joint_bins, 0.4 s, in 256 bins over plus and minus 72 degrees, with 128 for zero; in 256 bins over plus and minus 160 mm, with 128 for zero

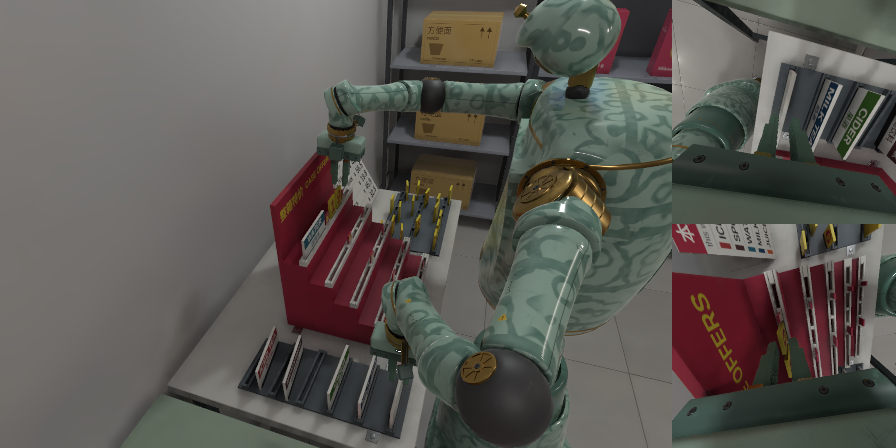R joints 91 10 -77 76 122 -123 12, 526 -21 298, 6 0 -100, -99 -9 -6, 16. L joints 48 85 -83 138 78 -79 -3, 247 338 97, 0 0 -100, 100 8 0, 16. Torso joints 378. Base. Camera 138 834 824, 35 -74 -58, -91 -40 -3

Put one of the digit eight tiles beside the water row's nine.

128 150 126 152 135 128 134 37 128 128 128 128 128 128 128 37 128 128 128 128
